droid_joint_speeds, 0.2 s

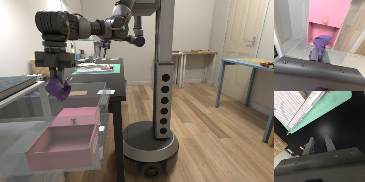R joints -7 9 -17 120 12 -98 -68, 389 -222 934, 24 0 -97, -94 26 -24, 36. L joints 21 23 43 66 32 -91 10, 402 690 916, 6 8 -100, -100 2 -6, 10. Torso joints 945. Base. Camera 165 1217 1074, -6 -95 -32, -100 6 -1

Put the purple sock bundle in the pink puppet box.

[0.01, 0.01, -0.02, -0.01, -0.01, -0.01, 0.03, 0.67, 0.07, 0.05, 0.01, -0.15, 0.00, 0.06, 0.05, 0.95, 0.000, 0.000, 0.000, 0.00]
